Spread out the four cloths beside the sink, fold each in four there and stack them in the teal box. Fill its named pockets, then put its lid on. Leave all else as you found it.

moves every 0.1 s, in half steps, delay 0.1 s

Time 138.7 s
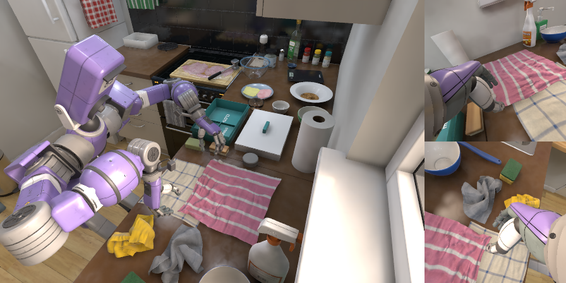C541 R462665366542584535457552426047t515516624i521577625m504578625r487578622e409607310 L492667429496594467411512545046t515484625i521423626m504423625r487422622e446647525

R510494499487476506500 L505494490508500500500
R512494498487476506500 L508496491508498500500
R516496497487476506500 L512496490508498498500
R518496497487476506500 L513496488506500498500
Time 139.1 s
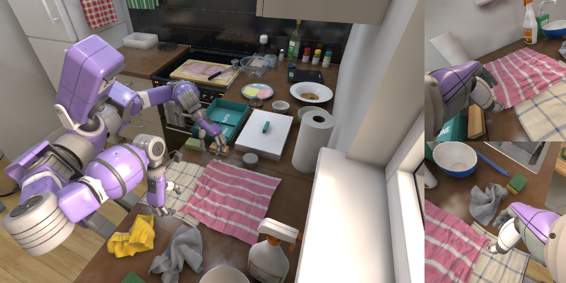C541 R464663365532589532469542415047t515516624i521577625m504578625r487578622e412604314 L493666428497596473411510544046t515484625i521423626m504423625r487422622e451648520

R520496496490474507500 L517496487506500498500
R522496496490474507500 L519498486506500498500
R525496494490474507500 L519498486508500500500
R528498496490474507500 L521496485508500500500
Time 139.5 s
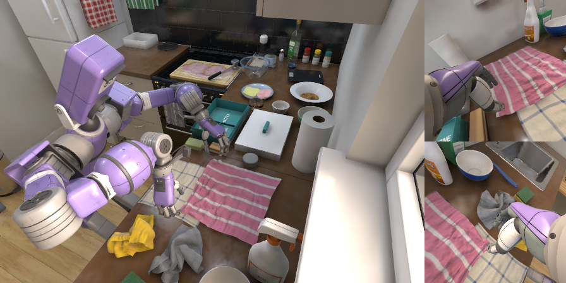C541 R468663364520593530485533407047t515516624i521577625m504578625r487578622e415604317 L497665425498597477411509545046t515484625i521423626m504423625r487422622e455649515

R528498496492474507500 L523498485506500498500
R527498494492472507500 L523498485506498498500
R525498494492472507500 L523498487506498498500
R528498496490472507500 L525498484506500498500
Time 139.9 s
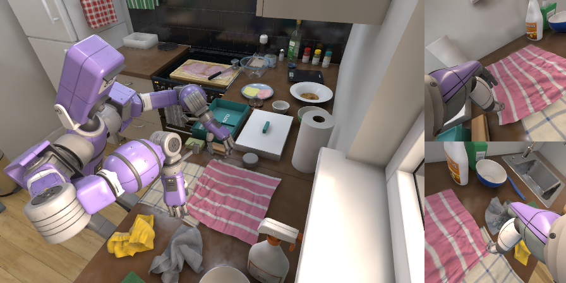C541 R474662363509596527503526404047t515516624i521577625m504578625r487578622e418604319 L502665422499598482411507545046t515484625i521423626m504423625r487422622e460649509

R528498496492474507500 L523498485506500498500
R528498496492474507500e511494516 L523498487506500498500
R526500496491474505500 L521498485504500499500
R524498497491474505500 L519500486504500499500
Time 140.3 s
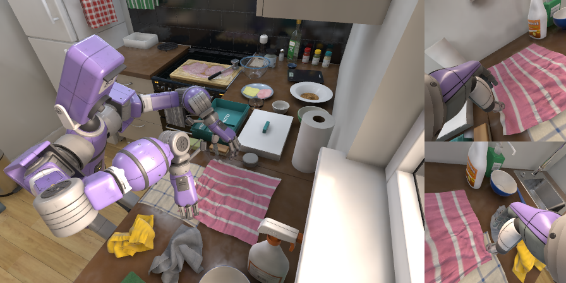C541 R479662362499598521521521404047t515516624i521577625m504578625r487578622e421604323 L507664419500599486411506545046t515484625i521423626m504423625r487422622e464649503

R522500498491476505500 L519500488504498499500
R522502498491474505500 L517502487506500498500
R520506498492474502500 L517504487506500498500
R520508498494474500500 L517506487504500499500
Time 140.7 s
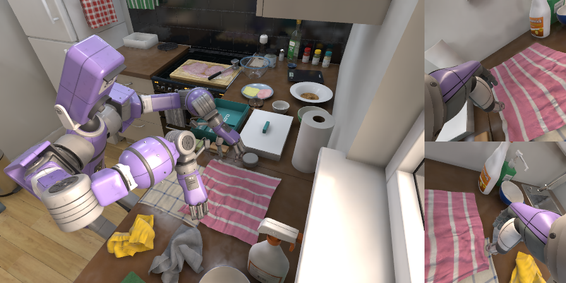C541 R484662361492599513539516409047t515516624i521577625m504578625r487578622e424604325 L511665416500599490411505545046t515484625i521423626m504423625r487422622e467648499

R520510498493474498500 L517508487504500499500
R521512500493474496500 L517510489504500499500
R519514501494474495500 L516512489504500499500
R519516501496472495500 L515514487504500499500
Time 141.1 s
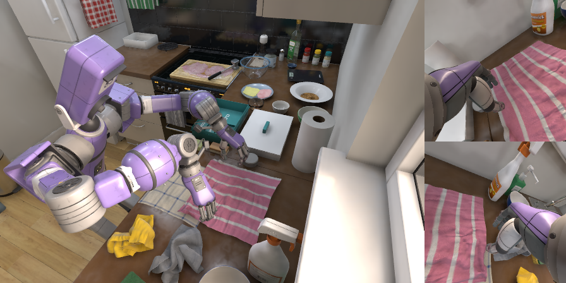C541 R488665361491599506556510418047t515516624i521577625m504578625r487578622e425605325 L514667414501600493411504545046t515484625i521423626m504423625r487422622e469648494

R520518498496470495500 L517514487504498499500
R520520498496470493500 L517516487504500499500
R518522499498472492500 L517518487504500499500e506500484
R518522499498472492500 L515520487e504500486
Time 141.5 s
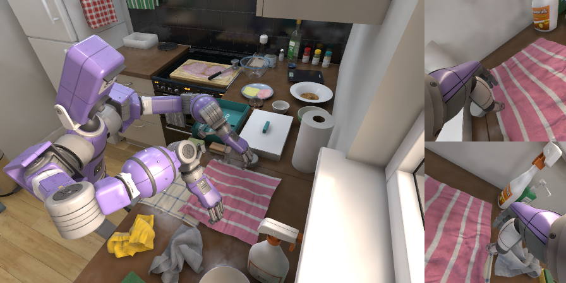C541 R493669360494600502573505432047t515516624i521577625m504578625r487578622e424608323 L518670411501600496411503545046t515484625i521423626m504423625r487422622e470649490

R518522499498474492500 L516518489502500499500
R516522499498476492500 L514518490504500499500
R515520500498478494500 L512516490
R510514499499482496500 L510512493
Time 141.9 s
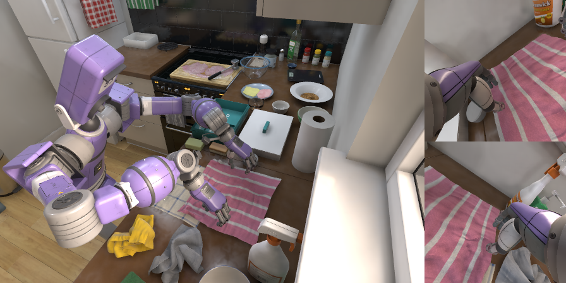C541 R497673360499600499585500447047t515516624i521577625m504578625r487578622e423611320 L521674408502600498411502545046t515484625i521423626m504423625r487422622e471650487

R508510500501488496500 L507508496
R506508500501492496500 L503506497
L501504498
R500502500500498500500
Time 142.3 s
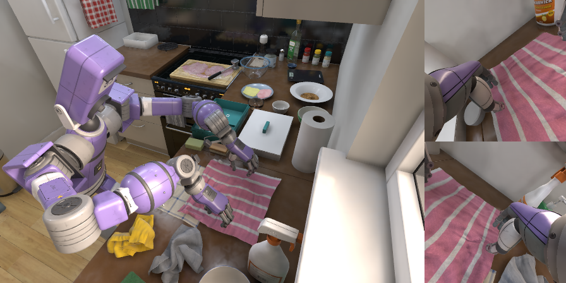C541 R499676360502600499589498455047t515516624i521577625m504578625r487578622e422613319 L522676407502600498411502545046t515484625i521423626m504423625r487422622e471650486

hold
hold
R500504500 L500504500
R500508500 L502508501
R500514500 L502514501
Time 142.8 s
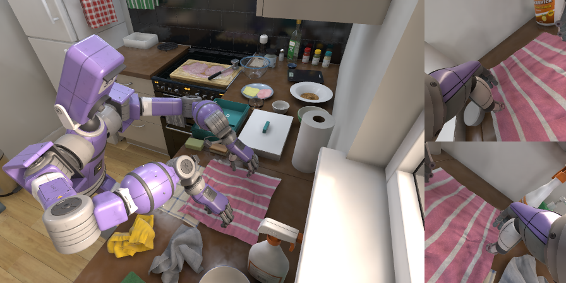C541 R498676360502600499589498455047t515516624i521577625m504578625r487578622e422614319 L523676407502600498411503545046t515484625i521423626m504423625r487422622e471651486

R500520500e503500503 L502520501
R502522499e505506503 L503522503
R502520499e504510501 L503524503
R499520498e505508503 L502520501
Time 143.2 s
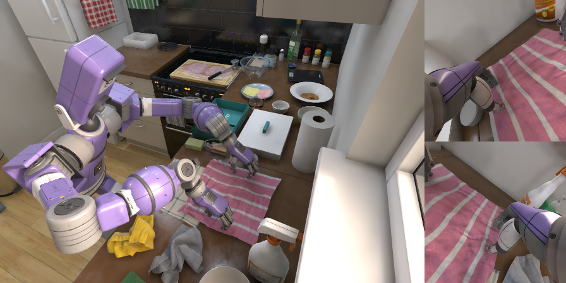C541 R499680360502600499589498455047t515516624i521577625m504578625r487578622e423615319 L523680408502600498411502545046t515484625i521423626m504423625r487422622e471652486

R500518500e505508503 L501518502
R500512500 L501512502
R500510500 L501508502
L502504499
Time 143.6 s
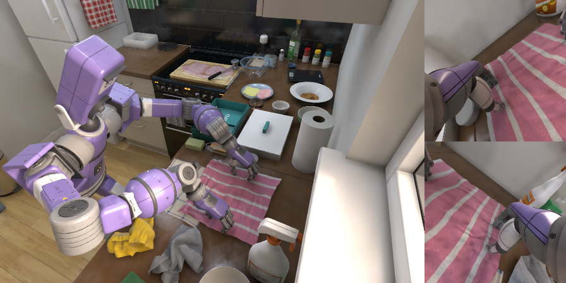C541 R499683360502600499589498455047t515516624i521577625m504578625r487578622e424616319 L523684408502600498411502545046t515484625i521423626m504423625r487422622e470654487

Lt499500500
L500504500502500499500
hold
hold
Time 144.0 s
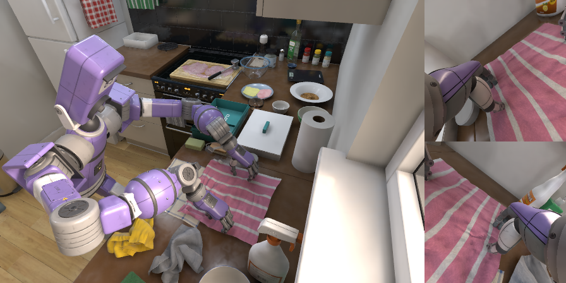C541 R499684360502600499589498455046t515516624i521577625m504578625r487578622e424617319 L523684408502600499411502545046t516484625i521423626m504423625r487422622e470654486

Rt500503500i500497500m500498500r500497500 Lt499497500i500504500m500502501r500503500
Rt500505500i500495500m500496500r500495500 Lt500495500i500506500m500504501r500505500
Rr500494500 Li500506500m500505500r500505500
Rt500505500i500495500m500496500r500494500 Lt500495500i500506500m500506500r500505500
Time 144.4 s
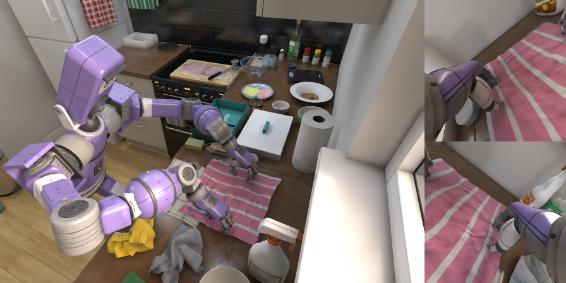C541 R498684360502600499589498455041t515519624i521574625m504575625r487574622e424617319 L523684408502600499411502545040t515482625i521427626m504425626r487426622e470654486

Rt500504500i500495500m500496500r500494500 Lt500495500i500506500m500506500r500505500
Rt500504500i500495500m500496501r500494500 L502504499t500495500i500506500m500506500r500505500
Rt500504500i500495500m500496501r500494500 Lt500495500i500507500m500506500r500505500
Rt500504500i500495500m500496500r500494500 Lt500495500i500507500m500506500r500505500
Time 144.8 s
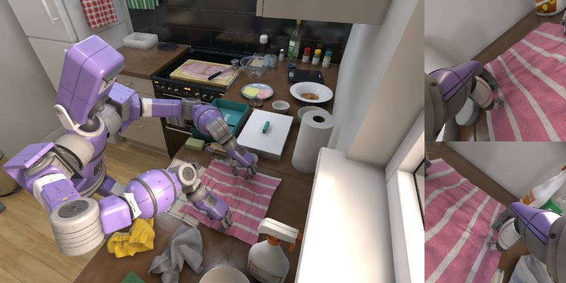C541 R498684360502600499589498455031t515523624i521567625m504570626r487566622e424617319 L523684408502600499411502545027t515477625i521435626m504433626r487432622e470654486

Rt500504500i500495500m500494500r500494500 Lt500494500i500507500m500506500r500505500
Rt500505500i500495500m500494500r500494500 Lt500494500i500507500m500506500r500505500
Rt500505500i500495500m500495500r500494500 Lt500494500i500507500m500506500r500505500
Rt500505500i500495500m500494500r500494500 Lt500494499i500507499m500506499r500505500
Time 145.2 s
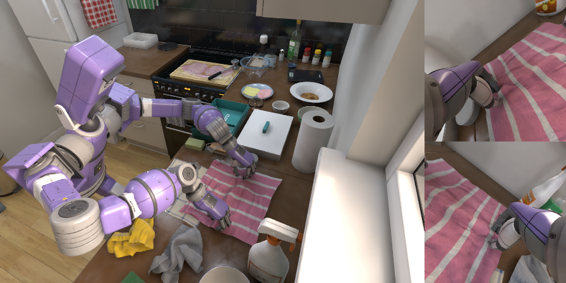C541 R498684360502600499589498455021t515526624i521562625m504564626r487559622e424617319 L523684408502600499411502545015t515472625i521443626m504440626r487438622e470654486

Rt500505500i500495500m500495500r500494500 Lt500494500i500507499m500506500r500505500
Rt500505500i500495500m500495500r500494499 Lt500494500i500507499m500506500r500505500
Rt500505500i500495500m500494500r500494499 Lt500495500m500505500r500505500
Rt500505500i500494500m500494500r500494500 Lt500494500i500504499m500506500r500506500
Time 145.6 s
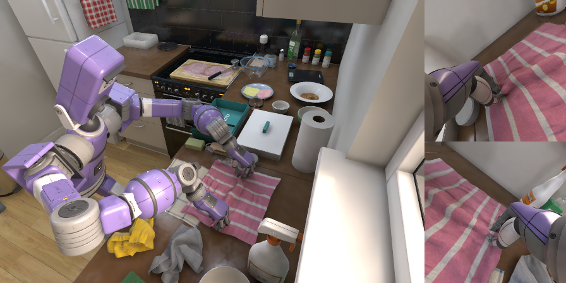C541 R498684360502600499589498455010t515532624i521556626m504557626r487552622e424617319 L523684408502600499411502545001t515465625i521451625m504447626r487444622e470654486

Rt500506500i500494500m500494500 Lt500493499m500506499r500506500
Rt500506500i500494499m500494500 Lt500496499m500501499r500507500
Rt500506500i500495499m500494500 Lt502481494i499511496m501505497
Rt500507499 Lt504468486i497519491m501509495
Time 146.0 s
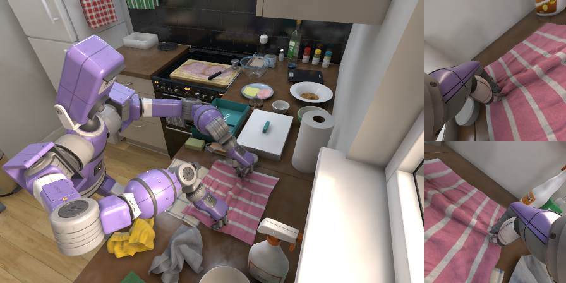C541 R499684360502600499589498455000t515536625i521551626m504551626r487547622e424617319 L523683408502600499411502545000t515464625i521451625m504451626r487452622e470654486

Rt501510497i499494498m500496498 Lt506459478i496524487m501512493
Rt503526490i498486494m501492495
Rt505538481i497478489m502488493
Rt506542477i498475487m502487493
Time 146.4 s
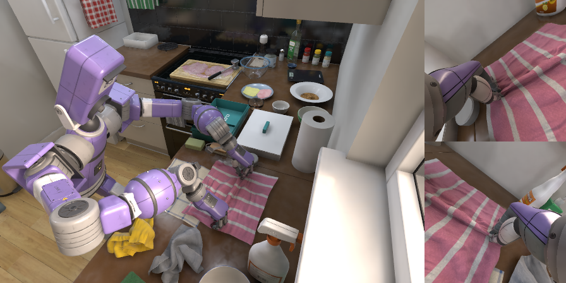C541 R499684360502600499589498455000t514537625i519550626m503548626r487547622e424617319 L523684408502600499411502545000t515461625i522451625m504452625r487454622e470654486

hold
hold
hold
Lm501511494
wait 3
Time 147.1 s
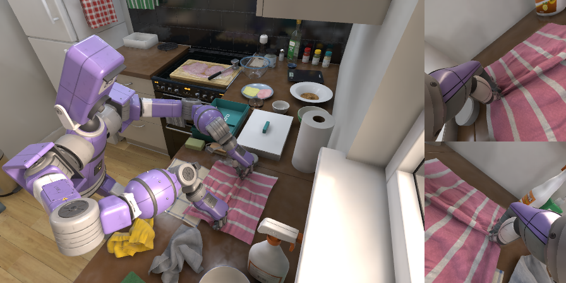C541 R499684360502600499589498455000t516538625i522550626m504545625r487547622e424617319 L523684408502600499411502545000t513460624i522451625m503452625r487454622e470654486

Lt506462479
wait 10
R500496500 L501496502
R500488500 L501490502
R500478500 L502478499
R500470500 L500468500
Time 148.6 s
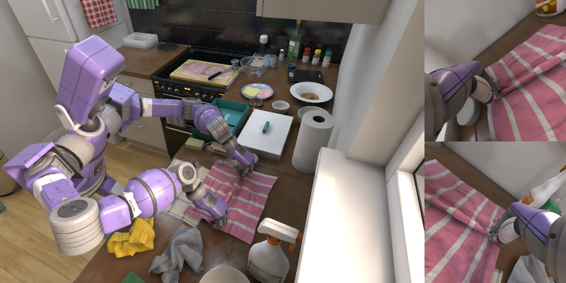C541 R499682360502600499589498455000t516538625i522550626m504545625r487547622e423616319 L524682408502600499411502545000t514460624i522451625m503452625r487454622e470654486

R500462500 L500462500
R500456500 L500458500501500502500
R500456500501500502500 L500456500
R501456498 L500454500e507470494
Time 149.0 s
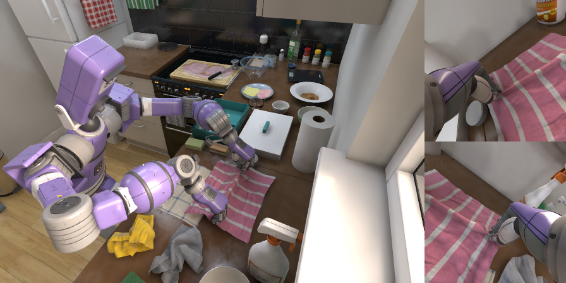C541 R498674360502600499589498455000t516538625i522550626m504545625r487547622e422613319 L524674408501600499411502545000t513460624i522451625m503452625r487454622e471650485

R499456498 L500456500
R499454498 L500456500501500502500
R499456498501500502500 L500456500
R499456498 L502456501
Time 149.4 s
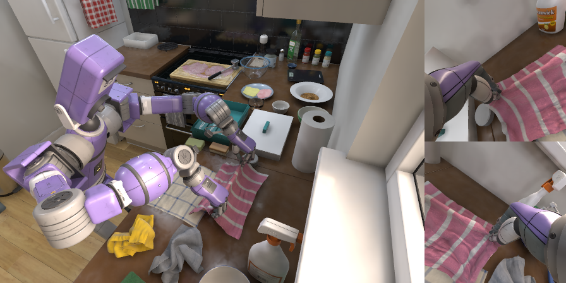C541 R498664359501600500589499455000t516538625i522550626m504545625r487547622e420608319 L523664408501600499411501545000t514460624i522451625m503452625r487454622e473645484

R500456500 L502456501
R500456500 L501456502
R496454501 L497454503
R493454504 L493454504
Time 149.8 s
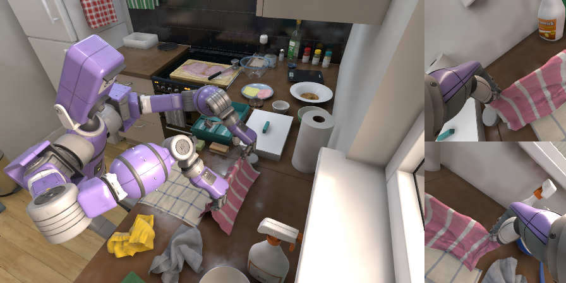C541 R498654359500600500589499455000t516538625i522550626m504545625r487547622e419605320 L524655408500600499411501545000t514460624i522451625m503452625r487454622e474640482

R487454506e490474507 L488452508
R482456510e487474506 L484456509501500502500
R478470511e488482502 L478470511
R476484511 L474482512
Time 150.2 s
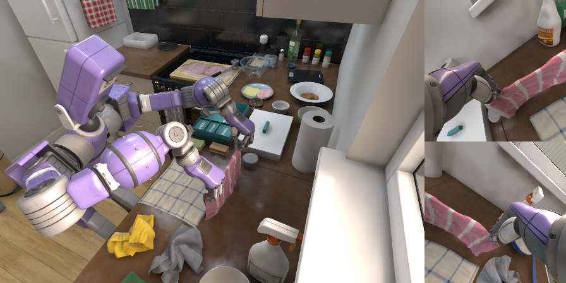C541 R495645361501600500589499455000t516538625i522550626m504545625r487547622e417600321 L521645410500600500411500545000t514460624i522451625m503452625r487454622e474635481

R472496512501500502500e494502493 L473496514
R469500515e497512490 L471500515e493498525
R471502515e497510490 L471504515
R472502512 L473502514
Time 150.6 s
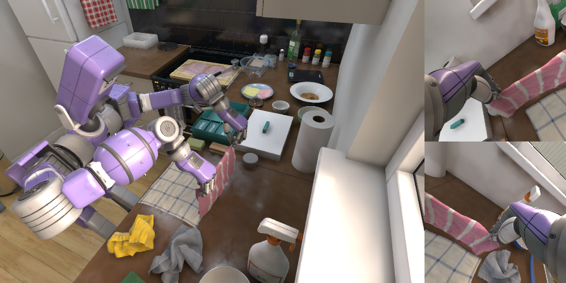C541 R489644364500600500589500455000t516538625i522550626m504545625r487547622e415600320 L515644413500600500411500545000t514460624i522451625m503452625r487454622e473634485

R480502510 L481504512
R487504506 L486504508
R493502504
hold
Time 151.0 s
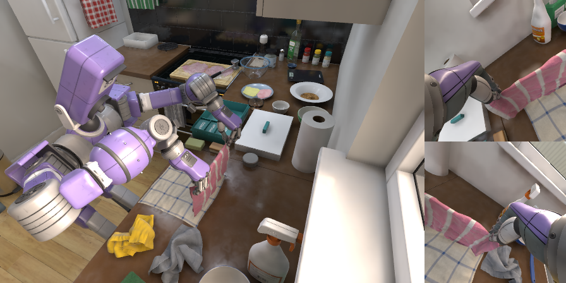C541 R485644366500600500589500455000t516538625i522550626m504545625r487547622e414600319 L510644415500600500411500545000t514460624i522451625m503452625r487454622e472635489

hold
hold
hold
hold
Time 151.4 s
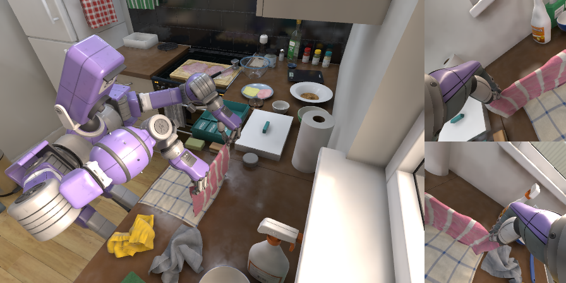C541 R485644366500600500589500455000t516538625i522550626m504545625r487547622e414600319 L510644415500600500411500545000t514460624i522451625m503452625r487454622e472635489

hold
hold
hold
hold
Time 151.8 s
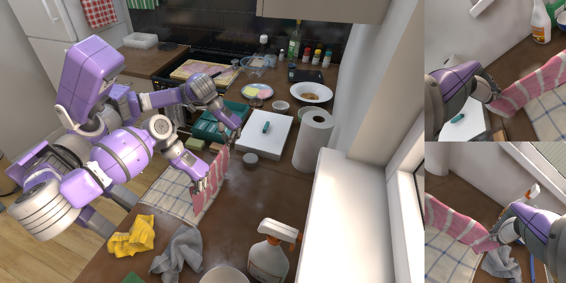C541 R485644366500600500589500455000t516538625i522550626m504545625r487547622e414600319 L510644415500600500411500545000t514460624i522451625m503452625r487454622e472635489

hold
hold
hold
hold
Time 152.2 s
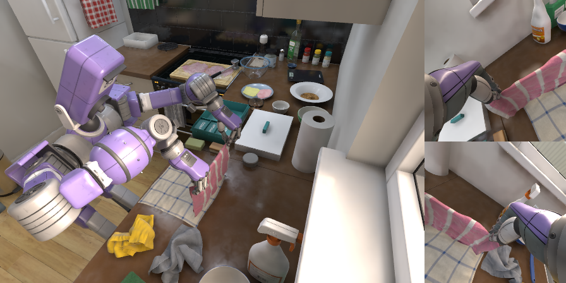C541 R485644366500600500589500455000t516539625i522550626m504545625r487547622e414600319 L510644415500600500411500545000t514460624i522451625m503452625r487454622e472635489

hold
hold
R501506496 L501504498
R504512493 L502510493
R507520489 L507520489
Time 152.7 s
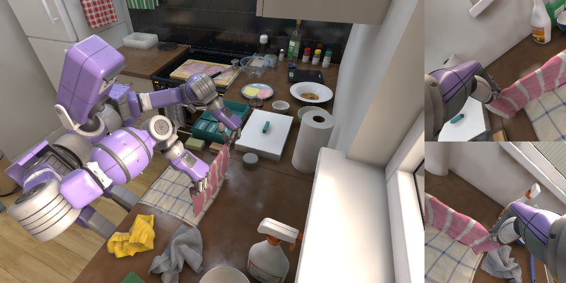C541 R485645366500600500589500455000t516539625i522550626m504545625r487547622e414600318 L511645415500600500411500545000t514460624i522451625m503452625r487454622e472635489

R511524486 L511524488
R515528487 L517528487
R521530487501500502500 L521530487
R525530486 L525532486502500501500
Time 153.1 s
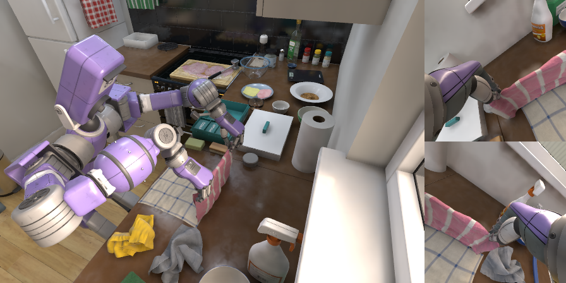C541 R488650363500600500589500455000t516539625i522550626m504545625r487547622e415603317 L513650412499600500411500545000t514460624i522451625m503452625r487454622e472637487

R527530486503500503500 L528530488503500503500
R529530485 L528530488501500504500
R529530485501500504500 L528530488501500504500
R528528488 L528530488
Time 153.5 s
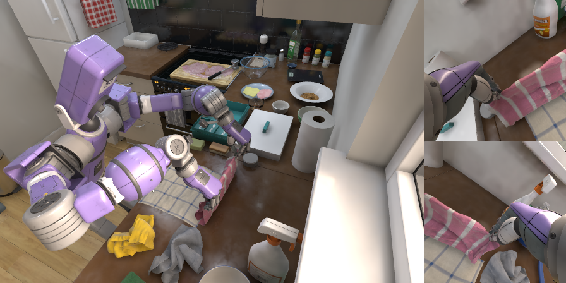C541 R495658360497600502589504455000t516539625i522550626m504545625r487547622e419608318 L520658409496600502411496545000t514460624i522451625m503452625r487454622e473640482

R526530488501500502500 L527530486
R525530486 L527530486501500502500
R527528486502500501500 L528528488
R527530486 L528528488501500502500
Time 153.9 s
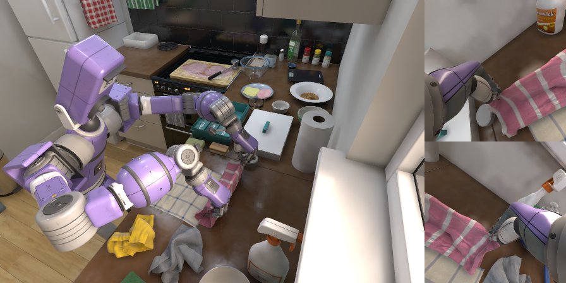C541 R500663357495600502589505455000t516539625i522550626m504545625r487547622e421611319 L525663406495600502411494545000t514460624i522451625m503452625r487454622e474642479

R527530486501500502500 L528530488
R527528486 L527528486502500499500
R527528486 L527530486502500501500
R527528486500500500500 L527528486
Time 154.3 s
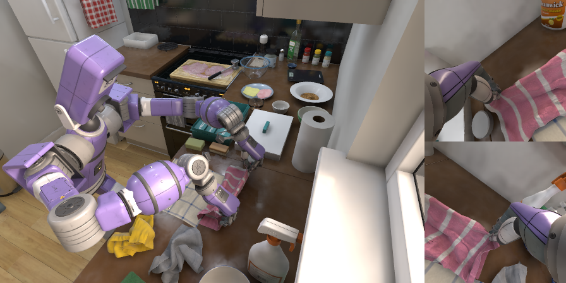C541 R505670354494600503589507455000t516539625i522551626m504545625r487547622e424615320 L531669404494600503411493545000t514460624i522451625m503452625r487454622e474644474

R527528486501500502500 L528528488
R527528486 L528528488500500500500
R527528486 L527528486
R527526486 L527526486500500500500
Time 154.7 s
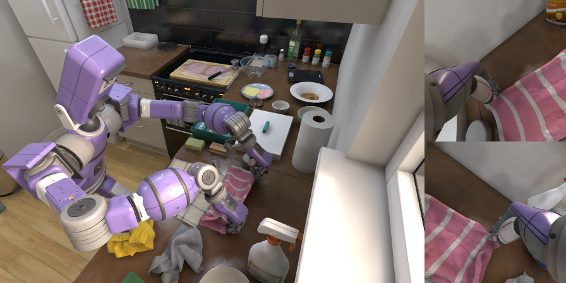C541 R511676351493600503589508455000t516539625i522551626m504545625r487547622e427619322 L537676401493600504411492545000t514460624i522451625m503452625r487454622e475645469

R526524488500500500500 L526524488
R522520489 L522518491500500500500
R516516491 L517514493
R512510492500500500500 L512510492
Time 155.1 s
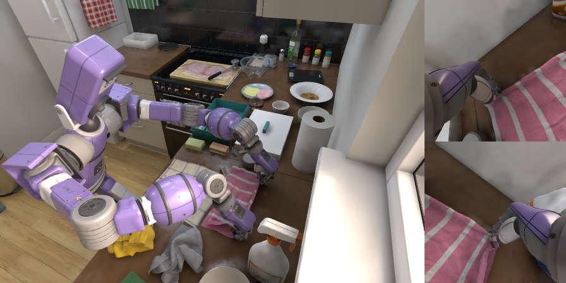C541 R517681349492600503589508455000t516539625i522551626m504545625r487547622e430622324 L542680398492600504411491545000t514460624i522451625m503452625r487454622e475646463

R509508495 L509508495
hold
hold
L500500500
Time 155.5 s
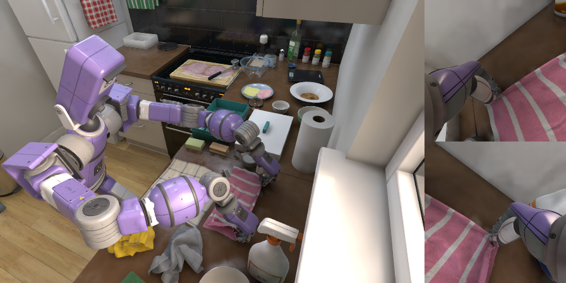C541 R518682348492600503589509455000t516539625i522551626m504545625r487547622e431624326 L543682397492600504411492545000t514460624i522451625m503452625r487454622e475646460

hold
Rt504540478r500501500 Lr500499500
Rt502526487i498487494m501501498r499509501 Lt504477489i498511494m501501497r499491501
Rt499497498i500511501m500518501r498523502 Lt502504499i499488501m500482501r498477502
Rt499475500i500528500m500530502r499533501 Lt501525501i499472501m500470502r498470501
Rt499470501i500525499m500531501r500522500 Lt502530501i500472501m501475500r501480500
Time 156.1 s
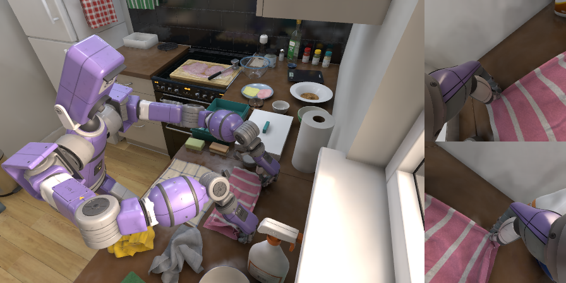C541 R518682348492600503589508455000t516541624i521554626m504550624r486556623e431624325 L543682397492600504411492545000t514459623i522449625m504446625r486444623e475646460

Ri500520498r502509498 Li499479499m501484499r503491498
Rt500491500i500508499r502504498 Lt500510500r502494498
Rt500499500i500503500m500502500r501503499 Lt500502500i499497499
hold
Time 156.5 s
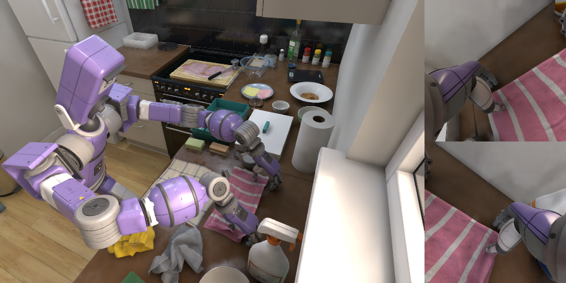C541 R518682348492600503589508455053t515512625i521580625m504580625r487578622e431624325 L543682397492600504411492545052t515487624i521420625m504421625r488423622e475646460

Ri500499500 Lt500499500
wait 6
R500498500 L500498500
R502490499e500490500 L502490499
R504480499499500498500e497484503 L502478499
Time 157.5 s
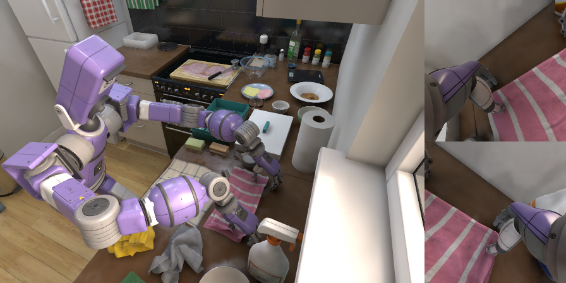C541 R518682348492600503589508455052t515513625i521580625m504580626r488580622e431623325 L543682397492600504411492545052t515487625i521419625m504420625r488420621e475646460

R504466499 L504462499499500498500
R502458499499500498500 L504456499499500496500e501476504
R502450499499500496500 L502454499498500494500
R498458499499500496500 L498468501499502496500
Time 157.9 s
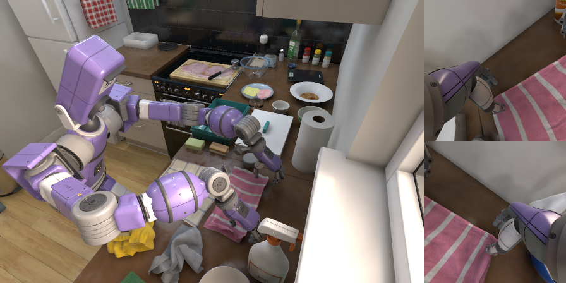C541 R519675348494600503589507455052t515513625i521580625m504580626r488580622e431620326 L544674397494600503411493545052t515487625i521419625m504420625r488420621e475642459

R489462497499498496500 L493478496499508496500
R482466497499498496500 L488484495499514496500
R474468495499496496500 L481490493499522496500
R465472496497494497500 L477492492501528496500
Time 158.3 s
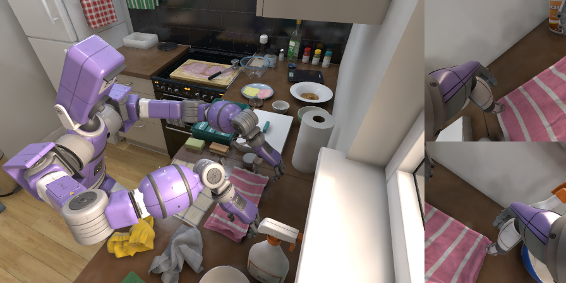C541 R517666347497600502590504456052t515513625i521580625m504580626r488580622e428615324 L543669396497600502413497550052t515487625i521419625m504420625r488420621e475640462

R460474493497494497500 L472494492501534496500
R457476494499496498500 L470494490501536496500
R456478492499494498500 L470494490501538498500
R456480492500494500500 L469496488501538498500
